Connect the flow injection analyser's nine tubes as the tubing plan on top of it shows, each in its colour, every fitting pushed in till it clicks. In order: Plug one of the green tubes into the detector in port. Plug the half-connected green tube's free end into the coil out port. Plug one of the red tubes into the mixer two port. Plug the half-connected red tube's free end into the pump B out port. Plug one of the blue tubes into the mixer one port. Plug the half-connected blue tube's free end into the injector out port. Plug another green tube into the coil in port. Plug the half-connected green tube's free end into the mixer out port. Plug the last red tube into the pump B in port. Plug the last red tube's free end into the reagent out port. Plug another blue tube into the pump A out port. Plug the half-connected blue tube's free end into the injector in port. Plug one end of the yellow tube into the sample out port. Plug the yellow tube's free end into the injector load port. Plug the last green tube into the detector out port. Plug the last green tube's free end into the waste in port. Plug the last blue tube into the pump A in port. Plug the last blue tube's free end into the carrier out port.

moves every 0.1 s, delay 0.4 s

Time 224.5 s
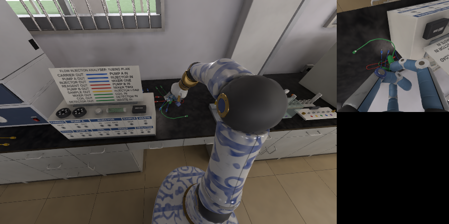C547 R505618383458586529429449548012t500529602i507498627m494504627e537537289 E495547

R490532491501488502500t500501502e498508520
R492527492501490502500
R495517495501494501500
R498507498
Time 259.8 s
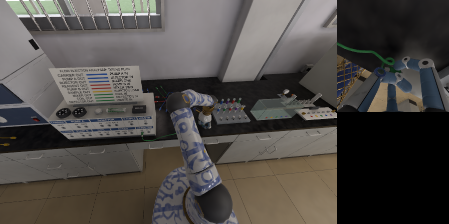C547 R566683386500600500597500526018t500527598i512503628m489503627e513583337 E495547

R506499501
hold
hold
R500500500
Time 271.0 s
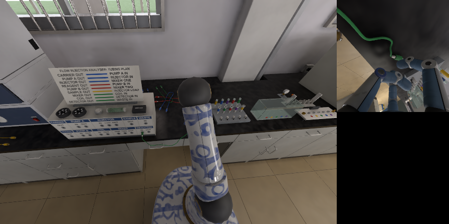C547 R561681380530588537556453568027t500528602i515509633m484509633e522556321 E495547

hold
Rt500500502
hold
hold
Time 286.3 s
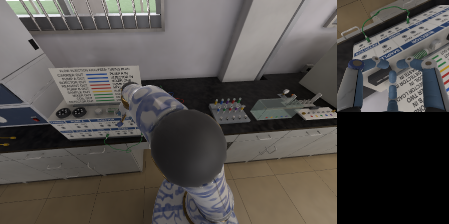C547 R449621357464587534438451561020t500482633i516509633m484509633e511538272 E495547

R549500532500475500500e493518546
R549501531500475501500e497523550
R544505531500477501500e502526552
R539511530500480501500e507529551
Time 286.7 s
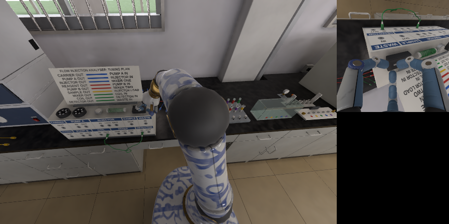C547 R471621371452586517419450530020t500482633i516509633m484509633e515539286 E495547

R530520530500485501500e507530546
R521528530501489500500e507533542
R510536530501494500500e504533536
R504543529e503535533
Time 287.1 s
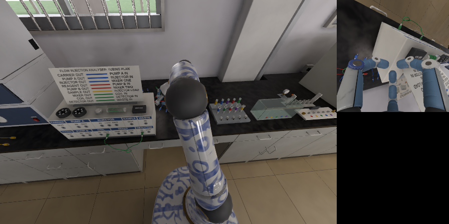C547 R492621384449586499414449500020t500482633i516509633m484509633e514548306 E495547

R500545528e502534528
R498542526e503534525
R498534521e502529520
R498526515
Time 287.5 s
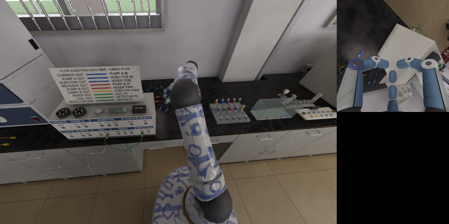C547 R501632397449586490416448484020t500482633i516509633m484509633e517562325 E495547

R499514508
R499505503
hold
hold
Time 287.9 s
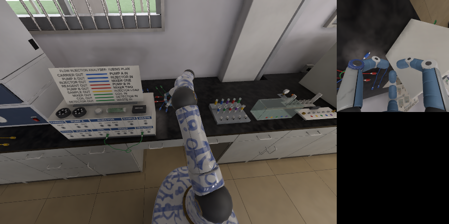C547 R501650407449586489416448484020t500482633i516509633m484509633e518577336 E495547

R500500500500500500500 B500499500
B502491500
B506477500
B509468500
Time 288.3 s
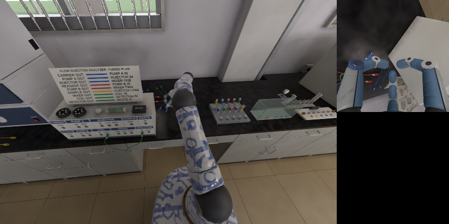C547 R500653410449586490416448484020t500482633i516509633m484509633e519580338 E495547

B508469500
B505481500
B503493500
B507499500
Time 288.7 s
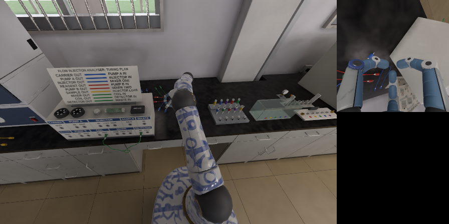C547 R501653410450586491416449484020t500482633i516509633m484509633e519580338 E495547

B514500500
B521500500
B526500500
B530500500
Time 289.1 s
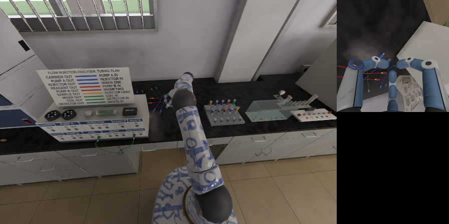C547 R500653410449586491416448484020t500482633i516509633m484509633e519580338 E495547

B535500500
B539500499
B540500499
B540500500
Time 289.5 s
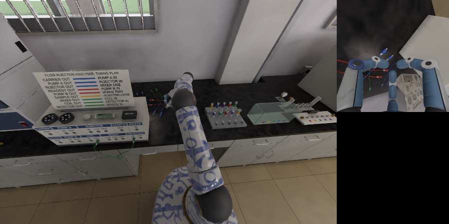C547 R500653410449586491416448484020t500482633i516509633m484509633e519580338 E495547

B540500500
B538500500
B536500500
B531500500
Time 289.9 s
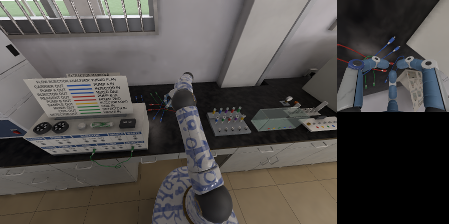C547 R500654409449586490416448484020t500482633i516509633m484509633e519580338 E495547

B526500500
B519500500
B513500500
B506500500
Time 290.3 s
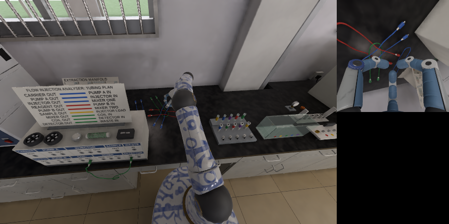C547 R500654409449586490416448484020t500482633i516509633m484509633e518580340 E495547

hold
hold
hold
hold
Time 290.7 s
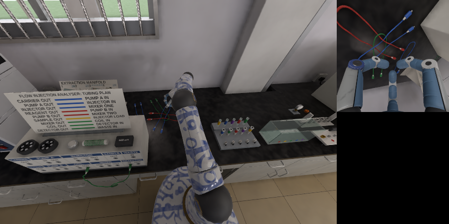C547 R500654409449586490416448484020t500482633i516509633m484509633e519580338 E495547

Rt500512504
Rt500514503
Rt500520492
Rt500523484
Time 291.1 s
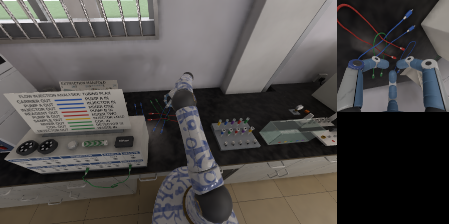C547 R500653410449586491416448484020t500482633i516509633m484509633e519580338 E495547

Rt500522483
Rt500519481
Rt500516481
hold
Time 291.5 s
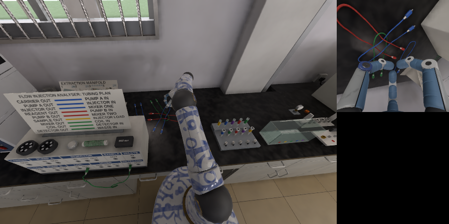C547 R500653410449586491416448484010t500497634i516509633m484509633e519580338 E495547

hold
R492504499
R482509498t500500499
R473513498
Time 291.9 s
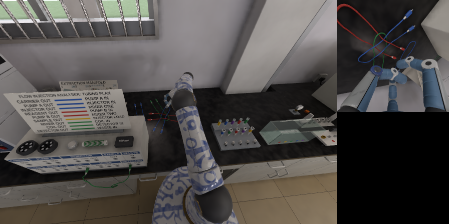C547 R500653410449586491416448484022t500521613i516509633m484509633e519580338 E495547

R467516497
R461519496
R458520496
R458520497e479514498
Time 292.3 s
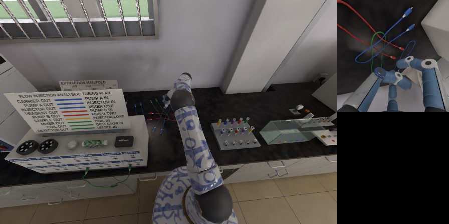C547 R497655409449586490416448484027t500529602i516509633m484509633e517581338 E495547

R462519497t500500499e479515498
R472520498t500500498e486513499
R481520498
R491520499
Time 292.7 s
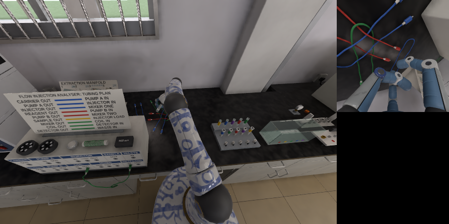C547 R481663408449586490416448484027t500528602i516509633m484509633e510584337 E495547

R497519499t500500501
R500512500
Rt500500502
R500500500
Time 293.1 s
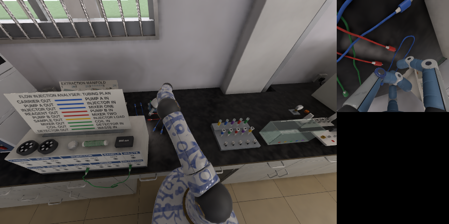C547 R468672407449586490416448484027t500528600i516509633m484509633e503591337 E495547

hold
R501501499
R503506495500501500500t500500498
R505513492
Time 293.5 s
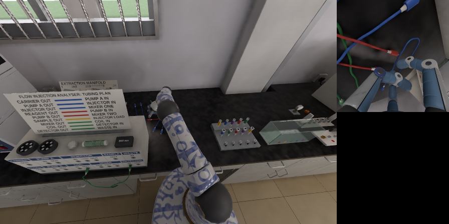C547 R467678407449586490416448484027t500528601i516509633m484509633e503593338 E495547

R505518492500502499500
R505519494
R503516497t500500501
R501512499
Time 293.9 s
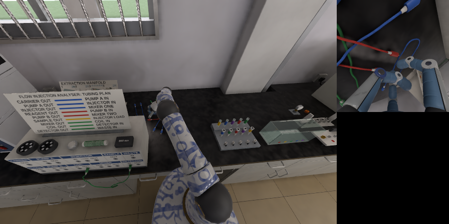C547 R467679406449585491416448485027t500528602i516509633m484509633e503593337 E495547

R500507500t500500502
Rt500500501
hold
hold
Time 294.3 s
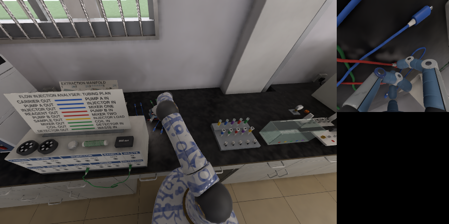C547 R469686403449586492415449486027t500528601i516509633m484509633e502594338 E495547

Rt500500499i492495502m509496502
Rt500500498i490494499m510495499
Ri486492489m514492489
Ri486492488m513491488
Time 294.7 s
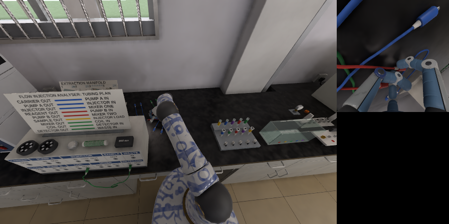C547 R469688403449586492415449486027t500528602i516509633m484509633e503595338 E495547

Rt500500501i486494487m514493487
Ri484498487m515497487
Rt500500502i483500487m516499487
Ri484501488m516500488
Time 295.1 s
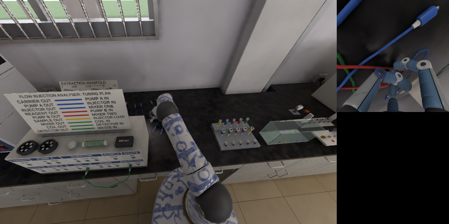C547 R469688404450586492415449486016t500528601i509503632m491504632e503595338 E495547

hold
hold
hold
R500489500
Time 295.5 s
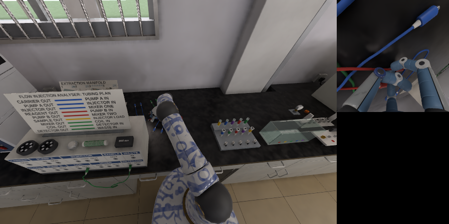C547 R469688403450586492415449486014t500529602i508499628m492500628e503595338 E495547

R500477501500501500500e498487494
R501470503500505500500e498482492
R502469506500508500500e499481492
R504466512500514500500e500480491
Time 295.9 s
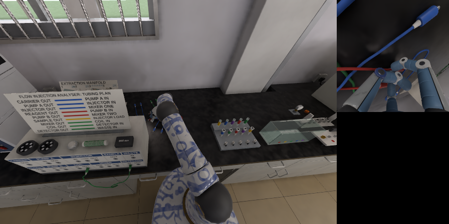C547 R469688403450586492415449486014t500528603i508500628m492500628e503595338 E495547

R505464516500519500500e500478489
R505462517500521500500e499478488
R505461517500521500500e498480487
R505461518500522499500
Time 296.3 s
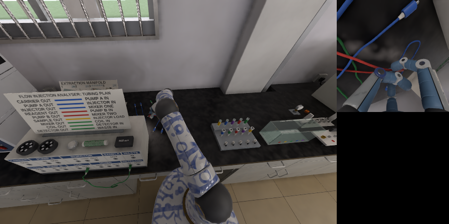C547 R470677405449586495415449492014t500529603i508500628m492500628e502588335 E495547

R505462517500522499500
R506462515501521500500
R507461513501521500500
R508464511500519499500
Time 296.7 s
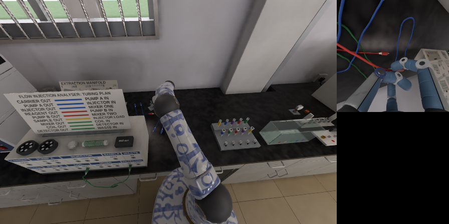C547 R472661412450586510416449518014t500528603i508500628m492500628e502579330 E495547

R507467509500517500500
R508468506500517500500e494491489
R509467504500517500500
R509467503500516499500
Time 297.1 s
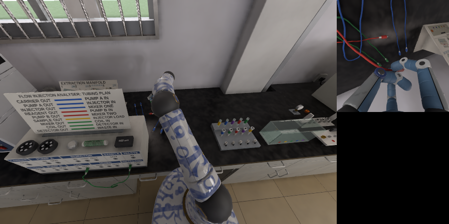C547 R475644419456586525425449543014t500529603i508500628m492500628e501571325 E495547

R510468504500516499500
R510466503500516500500
R510467503500516500500
R510467503500516499500
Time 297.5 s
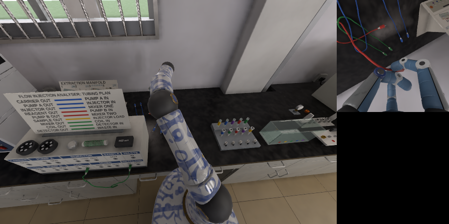C547 R478632422463586534437449559014t500529603i508500628m492500628e499567320 E495547

R510467503500516499500e496500497
R509469503500515500500
R508474503500513500500
R505485502500508500500
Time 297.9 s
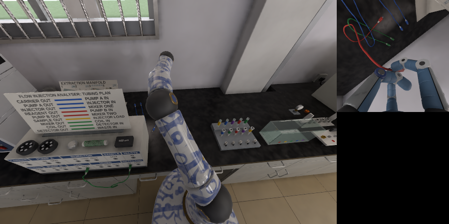C547 R483616424473586542455450574014t500528603i508500628m492500628e499564316 E495547

hold
hold
hold
hold
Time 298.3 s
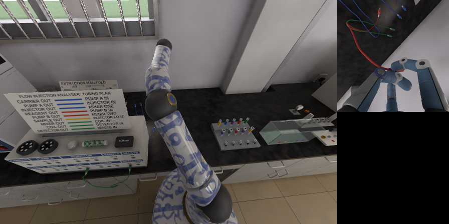C547 R487604425482587547470450581014t500529603i508500628m492500628e498564316 E495547

hold
hold
hold
hold
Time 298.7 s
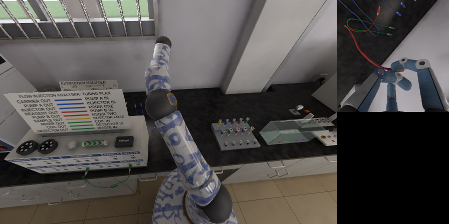C547 R488602426485587547474450583013t500528603i508500628m492500628e498564316 E495547

R503489500503500500500
R504478500506501501500
R505472500507501502500
R504471501507501502500
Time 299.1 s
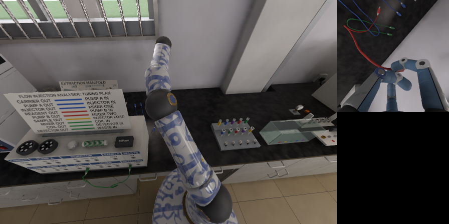C547 R488602426485587547474450583014t500529603i508500628m492500628e498564316 E495547

R505472501507501502500
R505472500507501502500
R505471500507500502500e503493493
R504472501507500502500
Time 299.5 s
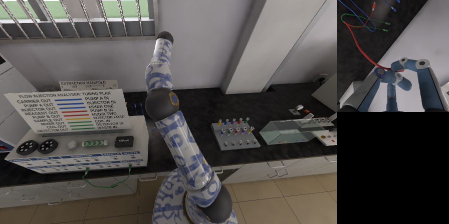C547 R489593426483582554476443579014t500529603i508500628m492500628e499561313 E495547

R504472501507501502500
R505472500507501502500
R505473500507501502500
R504475501506501502500
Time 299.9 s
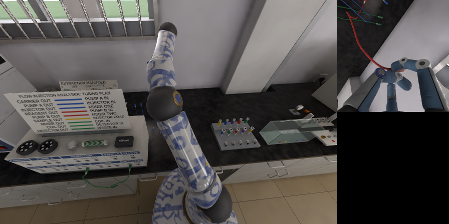C547 R491581426482576562478435573014t500529603i508500628m492500628e501557310 E495547

R502484501504500501500
hold
hold
hold
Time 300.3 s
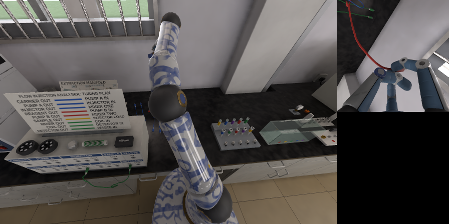C547 R493569427480569570482427566014t500529603i508500628m492500628e503554307 E495547

hold
hold
hold
hold
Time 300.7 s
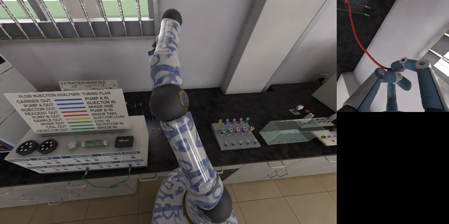C547 R493566427480567572482426564013t500528603i508500628m492500628e504553306 E495547

hold
R505493498501501500500
R509485496503502501500
R510482495503502501500
R510482495503501501500
R510482496503501500500
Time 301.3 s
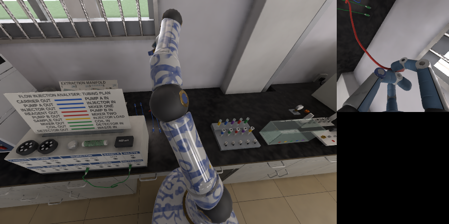C547 R493566427480567572482426564014t500529603i508500628m492500628e504553306 E495547

R510482495504502500500
R509482495504502501500e501496493
R510482495503502501500e501496495
R510482496503501501500e503495495
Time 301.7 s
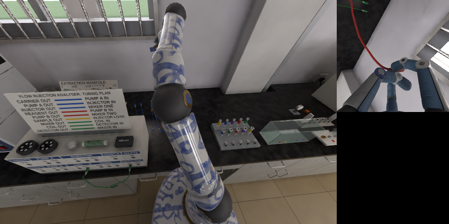C547 R497559425481564575484423562013t500528603i508500628m492500628e506550303 E495547

R510482496504501501500e504495494
R510481496504502501500
R509482496503502500500
R510482496503502500500
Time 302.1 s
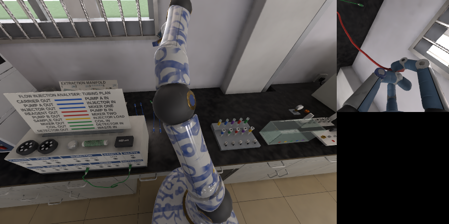C547 R502551424482559578487420558014t500529603i508500628m492500628e507548301 E495547

R511482495504501501500
R510482495504501501500
R509484496503502501500
R505490498
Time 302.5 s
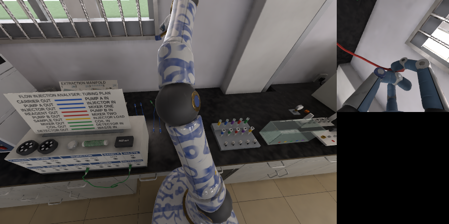C547 R506544422483555582489417554014t500529603i508500628m492500628e509546299 E495547

R502496499501500500500
hold
R500500500
hold
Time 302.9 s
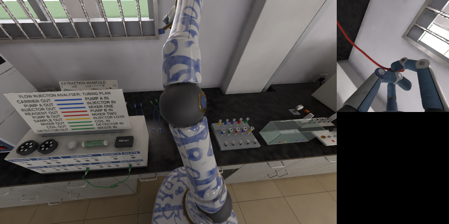C547 R510536420484551585491414550014t500528603i508500628m492500628e511545297 E495547

hold
hold
hold
hold
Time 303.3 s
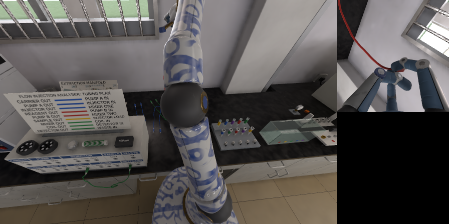C547 R511535420484550585491413549014t500529603i508500628m492500628e512544296 E495547

hold
hold
hold
hold
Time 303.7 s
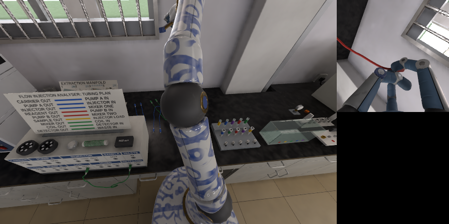C547 R511535420484550585491413549013t500528603i508500628m492500628e511544296 E495547

hold
B494500500
B483499500
B469497500
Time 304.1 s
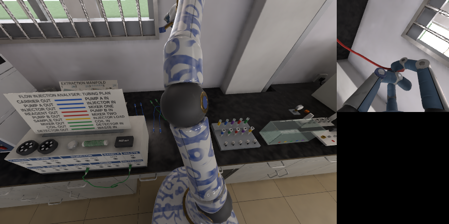C547 R511535420484550585491413549014t500529603i508500628m492500628e511544296 E495547

B457496501
B447496501
B441496501
B437495501
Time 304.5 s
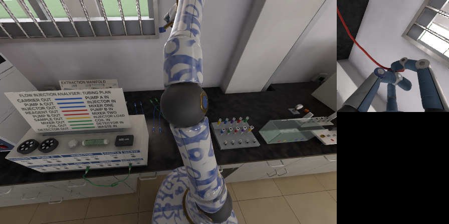C547 R511536420484550585491414549014t500529603i508500628m492500628e512544296 E495547

B437495501
B440495501
B448496500
B456496500
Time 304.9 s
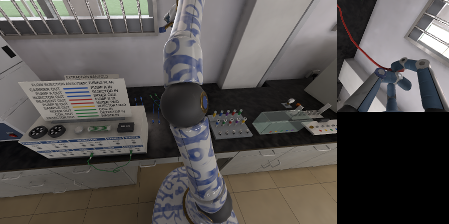C547 R511535420484550585491413549014t500528603i508500628m492500628e512544296 E495547

B469497500
B481499501
hold
hold
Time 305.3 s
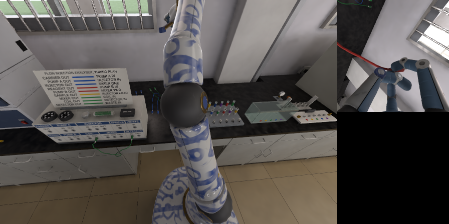C547 R511535420484550585491413549014t500529603i508500628m492500628e511544297 E495547

hold
hold
hold
hold
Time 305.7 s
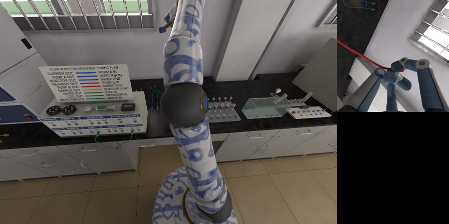C547 R511535420484550585491413549013t500528603i508500628m492500628e512544297 E495547

hold
hold
hold
hold
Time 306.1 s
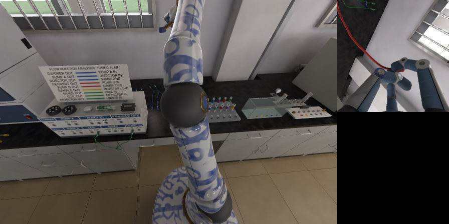C547 R511535420484550585491413549014t500529603i508500628m492500628e512544297 E495547

hold
hold
hold
hold
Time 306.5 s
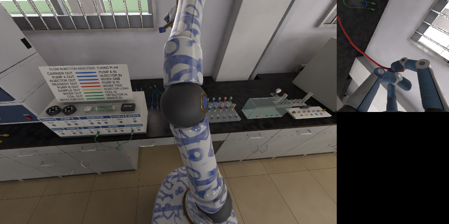C547 R511535420484550585491413549014t500529603i508500628m492500628e511544296 E495547

hold
hold
hold
hold
